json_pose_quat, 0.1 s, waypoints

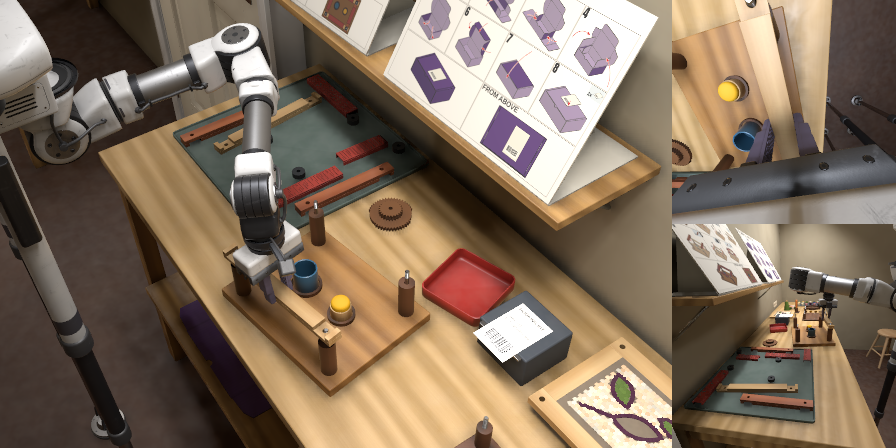R 441 -415 931, 6 -5 -100, -99 -14 -5, 27. Base. Camera 49 -1279 2018, 37 61 -70, 83 -55 -4
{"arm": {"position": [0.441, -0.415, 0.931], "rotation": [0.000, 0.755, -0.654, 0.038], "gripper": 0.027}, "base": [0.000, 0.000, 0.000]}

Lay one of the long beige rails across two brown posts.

{"arm": {"position": [0.440, -0.414, 0.921], "rotation": [-0.001, 0.756, -0.654, 0.019], "gripper": 0.000}, "base": [-0.001, 0.000, 0.000]}
